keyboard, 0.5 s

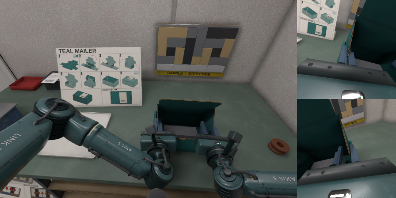R 217 409 346, 11 14 98, 99 4 -12, 22. L 35 410 365, 5 15 99, 100 -4 -4, 2. Base. Camera 1384, 0 63 77, 100 0 0

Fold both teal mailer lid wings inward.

R> d11 r15 s52 L> x2
